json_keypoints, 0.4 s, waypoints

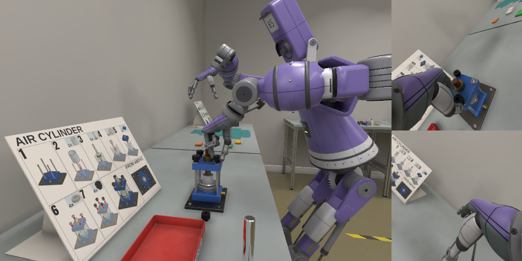R 496 -81 338, 0 0 -100, 100 0 0, 96, tips 15 -12 123, 21 106 124, 4 106 125, -13 107 122. L 453 325 162, -1 0 -100, -76 65 1, 9, tips 14 -30 124, 16 -64 125, 6 -45 63, -10 -43 56. Base. Camera 505 1025 350, 2 -99 -16, -100 -2 0
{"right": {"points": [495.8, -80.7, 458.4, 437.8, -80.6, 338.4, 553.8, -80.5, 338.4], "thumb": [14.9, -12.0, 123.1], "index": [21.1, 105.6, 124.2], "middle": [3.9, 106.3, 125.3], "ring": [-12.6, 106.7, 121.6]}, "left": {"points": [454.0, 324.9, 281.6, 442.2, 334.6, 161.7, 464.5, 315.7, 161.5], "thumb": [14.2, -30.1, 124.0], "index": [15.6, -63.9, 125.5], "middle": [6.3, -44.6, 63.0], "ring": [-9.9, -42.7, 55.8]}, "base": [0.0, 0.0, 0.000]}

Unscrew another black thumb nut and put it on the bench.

{"right": {"points": [495.9, -80.6, 458.4, 438.0, -80.6, 338.4, 554.0, -80.6, 338.5]}, "left": {"points": [454.0, 324.9, 281.7, 443.7, 324.8, 161.7, 463.7, 324.4, 161.7], "thumb": [18.1, -41.0, 121.0], "index": [16.9, -53.3, 122.5], "middle": [6.3, -44.1, 63.4], "ring": [-9.9, -41.9, 56.4]}, "base": [-0.1, 0.1, 0.000]}
